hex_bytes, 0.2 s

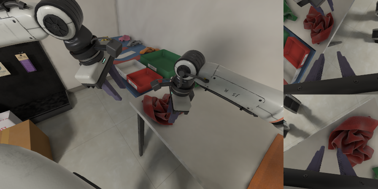R 127 393 310, 1 99 15, 6 -15 99, 40. L -81 270 322, 25 93 28, -22 34 -91, 41. Base. Head 26 41. Camera 1291, 0 66 75, 100 0 0

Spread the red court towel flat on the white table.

7DE7E59017ED82C7A4B62800800800800800800AE1800800800800800
